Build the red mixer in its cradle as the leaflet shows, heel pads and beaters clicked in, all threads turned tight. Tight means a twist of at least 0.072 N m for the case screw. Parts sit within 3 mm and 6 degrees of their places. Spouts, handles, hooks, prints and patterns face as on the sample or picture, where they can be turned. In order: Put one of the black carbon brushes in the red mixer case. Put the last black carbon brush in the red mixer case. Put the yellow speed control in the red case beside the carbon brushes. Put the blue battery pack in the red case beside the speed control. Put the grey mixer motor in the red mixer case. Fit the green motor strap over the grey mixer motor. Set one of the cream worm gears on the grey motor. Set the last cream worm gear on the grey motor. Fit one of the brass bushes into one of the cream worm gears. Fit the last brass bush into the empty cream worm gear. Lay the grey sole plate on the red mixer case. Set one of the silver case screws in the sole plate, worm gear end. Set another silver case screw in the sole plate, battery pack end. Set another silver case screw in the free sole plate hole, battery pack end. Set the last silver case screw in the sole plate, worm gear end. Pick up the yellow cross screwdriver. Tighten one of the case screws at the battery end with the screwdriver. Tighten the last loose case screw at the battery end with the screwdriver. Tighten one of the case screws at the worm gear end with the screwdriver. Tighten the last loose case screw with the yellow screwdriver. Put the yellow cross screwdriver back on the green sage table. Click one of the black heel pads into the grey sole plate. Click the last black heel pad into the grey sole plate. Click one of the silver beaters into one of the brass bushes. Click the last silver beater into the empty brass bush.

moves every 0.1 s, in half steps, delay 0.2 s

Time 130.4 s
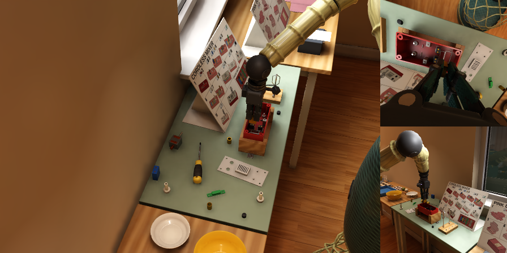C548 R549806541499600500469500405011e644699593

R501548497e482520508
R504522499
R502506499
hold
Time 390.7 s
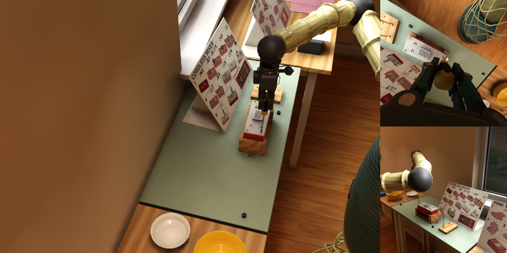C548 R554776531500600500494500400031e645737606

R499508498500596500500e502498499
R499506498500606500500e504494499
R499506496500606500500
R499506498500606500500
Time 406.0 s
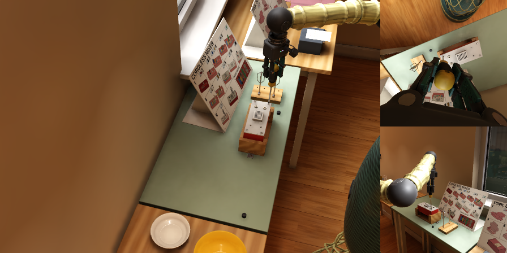C548 R565776569500600499408499461031e676743608

R496506499500608500500e500502500
R497506499502606499500
R498506501500606500500
R498506501500608500500
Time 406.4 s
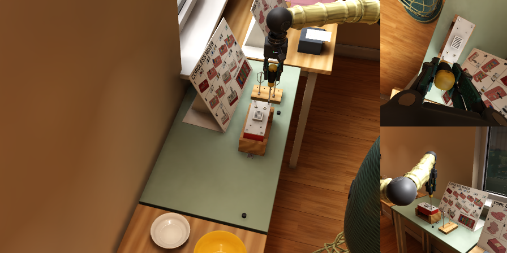C548 R565776569499600499404499527031e676742608

R499506503500608500500e497502499
R499506503499606498500
R499506503499606498500
R501506502499608498500
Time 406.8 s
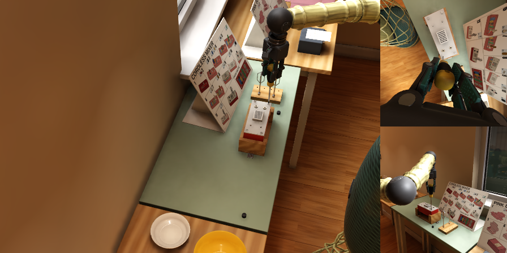C548 R564776569498600500451499587031e676741607

R501506502502608499500e500500500
R501506502499608498500
R501506504499608498500
R503506501499606498500
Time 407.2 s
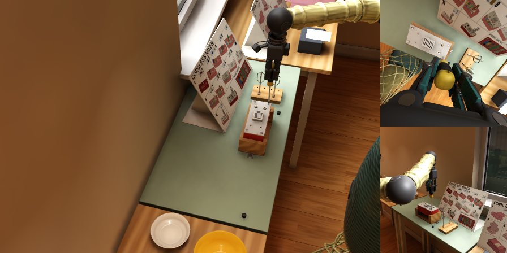C548 R564776570498600501526499597031e677741607

R504506501502606499500e500502500
R504506499501608497500
R503506501499608498500
R502508499499606498500
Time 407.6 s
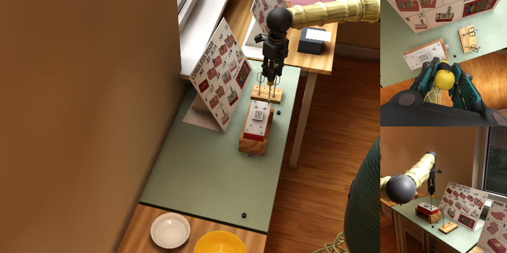C548 R565776570499600502591500542031e677740607

R504508499499606498500e500502500
R503506497499598498500e503506501
R502506499499560498500
R500506500499522498500
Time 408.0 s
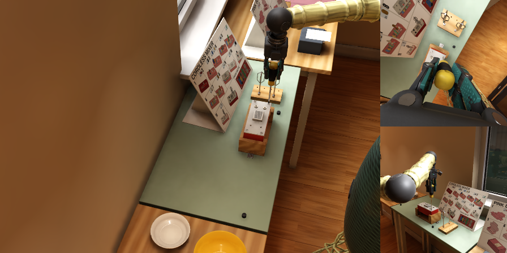C548 R565776570500600502597500476031e677739607

hold
hold
R501498497500504500500
R501492497500500500500
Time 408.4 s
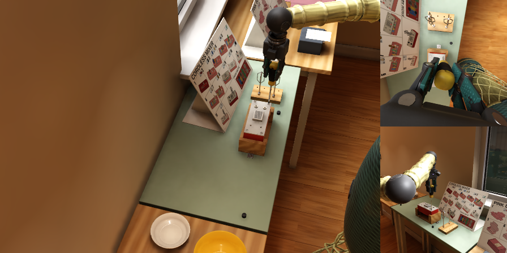C548 R566776570501600501587500451031e677739607

R499490498499464498500
R496492499500422500500
R496498499500402500500
R497498499500398500500e496506501
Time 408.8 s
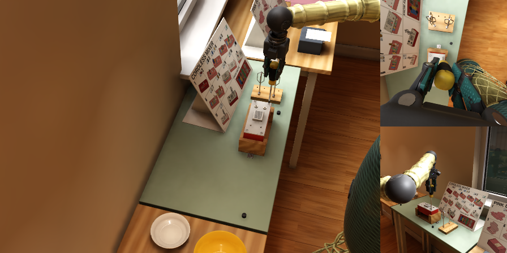C548 R566775570501600501592500460031e677739607

R497498499500398500500
R497500499498396501500
R497498497498396501500
R497498497501398502500e498506501
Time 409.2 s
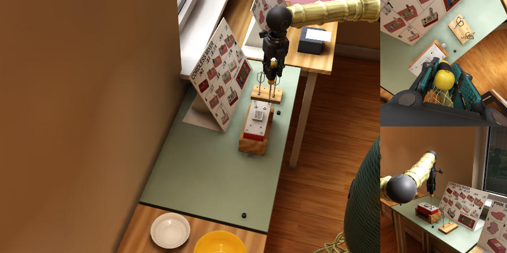C548 R565775570500600502595499533031e676739607

R497500497501398502500
R497500497500396500500
R499498496500396500500e496508501
R498498494500398500500
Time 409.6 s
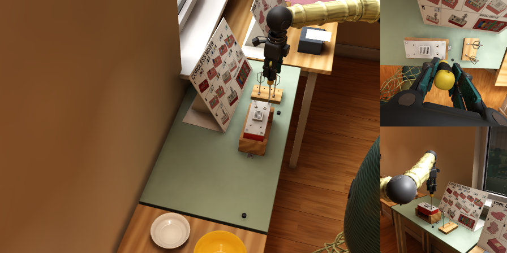C548 R564775570499600501545499589031e676740607

R501500496498398501500
R501500496498398501500
R501498496500396500500
R501498496501396502500e498506501
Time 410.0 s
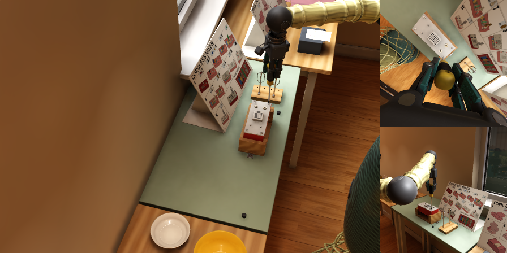C548 R564775569498600500462500592031e676741607

R501498496498398501500
R503500497498398501500
R503500497500396500500
R503498497501396502500e498510501
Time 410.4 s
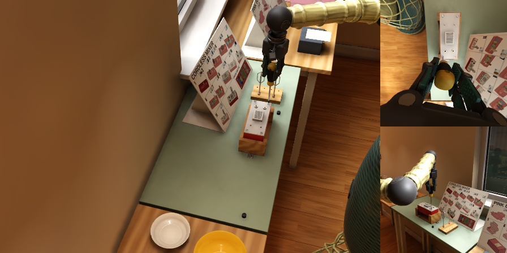C548 R564775569499600499412499548031e676742608

R502498499501398502500
R503500501500398500500
R503498501500396500500
R502498499498396501500
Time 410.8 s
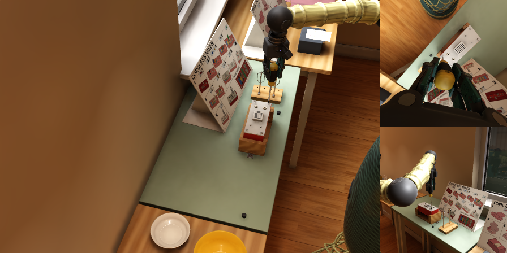C548 R565775569499600499406499465031e676743608

R502498499498398501500e496510501
R502504499500420500500
R500514500500452500500
R499512498500508500500
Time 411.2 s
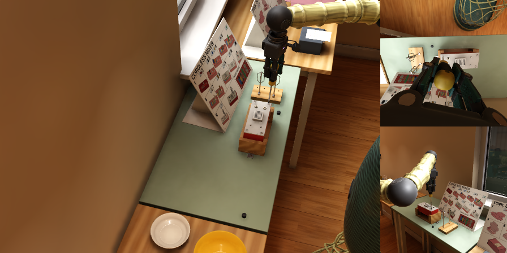C548 R566775569501600499449499414031e676744608

R499510496502564499500
R497510497500596500500
R497508499500606500500
R497508499500606500500e502502499
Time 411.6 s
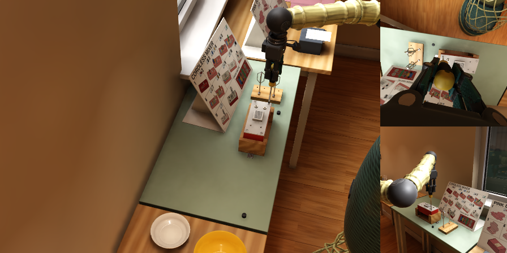C548 R566776569501600499448500415031e676744608

R496508499500606500500e500506500
R496508499500608500500e502500499
R496508499500608500500e502498499
R496508499502606499500e500500500
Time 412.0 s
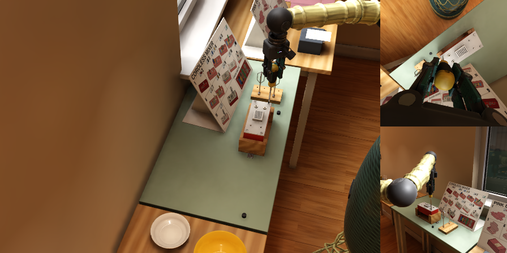C548 R565776569500600499403499475031e676743608

R496508501500606500500e502500499
R496508501500608500500e502500499
R499508503500608500500
R499508503502606499500
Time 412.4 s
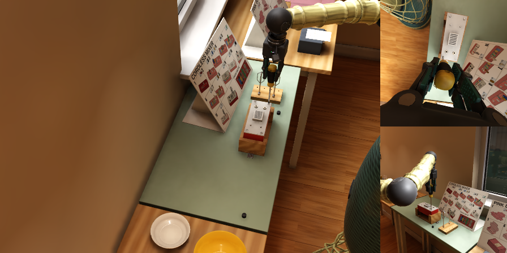C548 R564776569499600499419499559031e676742608

R499508503502606499500
R499508503502608499500e500500500
R499508504500608500500e500504500
R501508504500606500500e502500499
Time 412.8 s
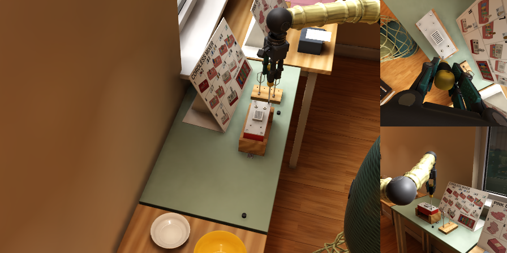C548 R564776569498600501484499599031e676741607

R501508502502606499500e500498500
R501508502501608497500
R501508502499608498500
R503508501499608498500
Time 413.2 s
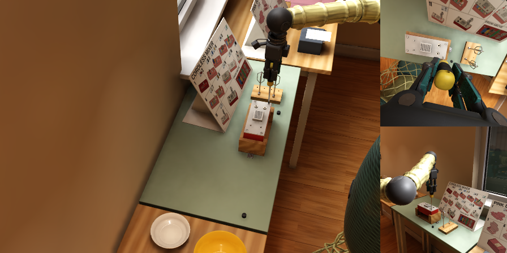C548 R565776570498600501549500587031e677741607

R504508501502606499500e500504500
R504508499502606499500
R502508499499608498500
R502508499499608498500
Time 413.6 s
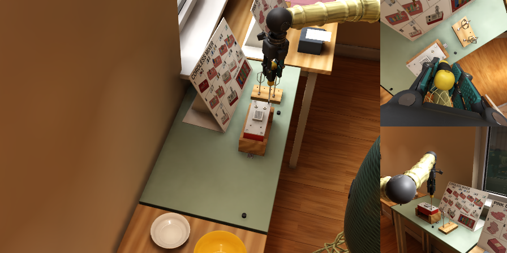C548 R565776570499600502596500527031e677740607

R502508499499588498500
R501508497499546498500
hold
hold
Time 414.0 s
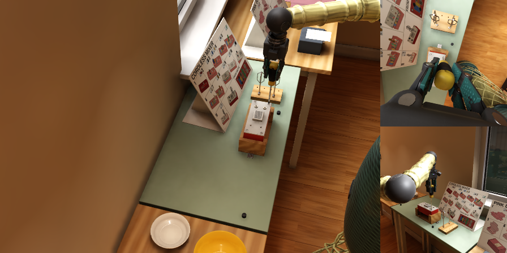C548 R566776570501600501590500456031e677739607

hold
R500500500500506500500
R500492500500500500500e498504501
R498490501500464500500e496504501
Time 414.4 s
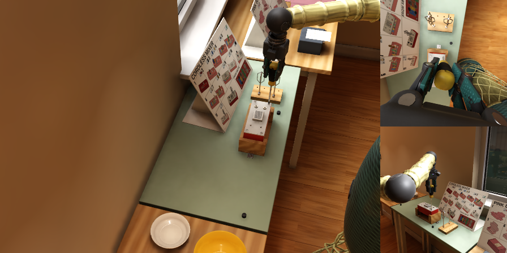C548 R566776570501600501587500451031e677739607

R497494499500422500500e496504501
R497498499500402500500
R497498499500398500500
R496498499500396500500
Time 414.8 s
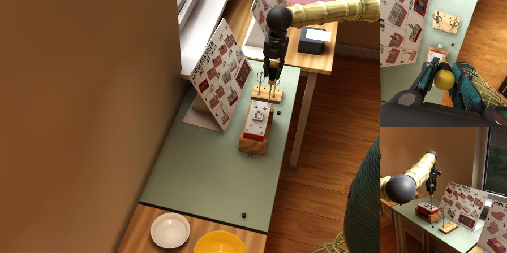C548 R565775570500600501597500476031e677740607

R497498497500396500500e496506501
R497498497500398500500
R497500497498398501500
R497500497498396501500
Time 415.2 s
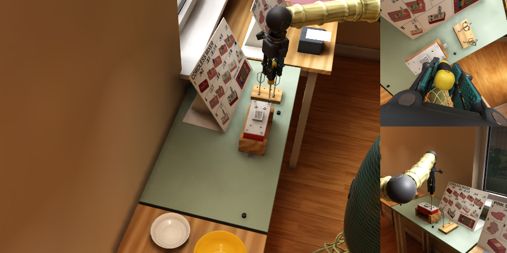C548 R565775570500600502586499550031e676740607

R499500496501396502500e503508501
R499498496501398502500
R499498496500398500500
R499498496500396500500
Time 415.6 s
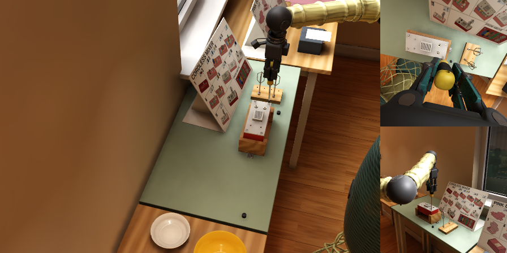C548 R564775570498600501518499598031e676741607

R500500494500396500500e501508502
R501500496498398501500
R501500497498398501500
R501498497500396500500
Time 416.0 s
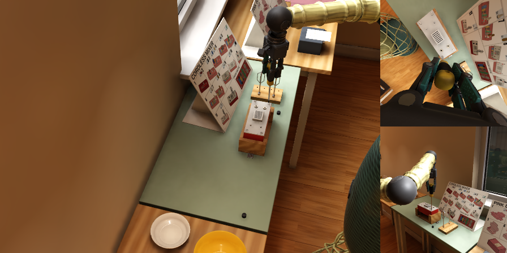C548 R564775569498600500453499588031e676741607

R503498495500396500500e496508501
R503498495500398500500
R502500499498398501500
R502498499498396501500
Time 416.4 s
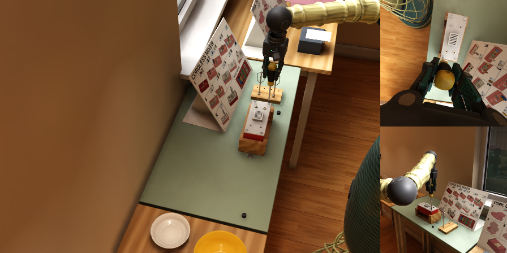C548 R565775569499600499405499530031e676742608

R504498499499396503500
R502498499501398502500e498506501
R503498501500398500500
R503500501500398500500
